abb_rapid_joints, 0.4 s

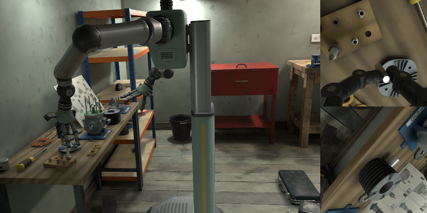R joints 33 55 -125 144 84 -55 -22, 297 -174 125, 58 16 -80, 49 71 50, 126, tips 0 -75 145, 23 103 129, 0 74 147, -23 100 131. L joints 92 58 -122 104 -48 -13 -85, 527 326 113, 24 -5 -97, 76 -61 22, 4, tips 0 26 147, 23 -104 127, 0 4 137, -23 -104 128. Torso joints 831. Base. Camera -113 1534 596, 14 -95 -27, -99 -13 -5
T_ROB_R: MoveAbsJ [32.7,54.8,-124.8,144.3,84.4,-55.5,-22.1], vmax, fine, tool0;
T_ROB_R: g_MoveTo 126.1;
T_ROB_R: Set_thumb [0.0,-75.2,144.8];
T_ROB_R: Set_index [23.0,102.5,129.2];
T_ROB_R: Set_middle [0.0,74.0,146.6];
T_ROB_R: Set_ring [-23.0,100.2,131.3];
T_ROB_L: MoveAbsJ [92.4,57.6,-122.4,104.5,-47.9,-13.5,-85.5], vmax, fine, tool0;
T_ROB_L: g_MoveTo 4.0;
T_ROB_L: Set_thumb [0.0,25.5,146.9];
T_ROB_L: Set_index [23.0,-104.4,127.5];
T_ROB_L: Set_middle [0.0,3.8,136.9];
T_ROB_L: Set_ring [-23.0,-103.6,127.9];
Set_torso [831.3];
Set_base [0.0,0.0,0.0];

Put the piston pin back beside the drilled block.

T_ROB_R: MoveAbsJ [32.6,54.7,-124.9,144.1,84.4,-55.4,-21.9], vmax, fine, tool0;
T_ROB_R: Set_thumb [0.0,-75.5,144.8];
T_ROB_R: Set_index [23.0,102.5,129.3];
T_ROB_R: Set_middle [0.0,73.6,146.8];
T_ROB_R: Set_ring [-23.0,103.8,127.7];
T_ROB_L: MoveAbsJ [90.5,58.7,-123.5,95.2,-43.0,-7.3,-99.7], vmax, fine, tool0;
T_ROB_L: g_MoveTo 0.0;
T_ROB_L: Set_thumb [0.0,16.9,144.8];
T_ROB_L: Set_middle [0.0,12.5,131.4];
T_ROB_L: Set_ring [-23.0,-103.1,128.4];
Set_base [0.1,0.1,0.0];
